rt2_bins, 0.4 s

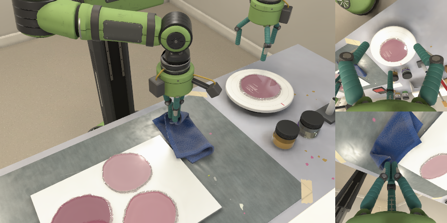R 533 -97 920, 0 0 -100, 91 -42 0, 5. L 488 216 982, 0 0 -100, 0 100 0, 102. Camera 997 -416 1451, -62 40 -68, 54 84 0

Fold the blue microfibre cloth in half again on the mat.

0 116 127 118 128 128 85 255 128 128 128 128 128 128 0
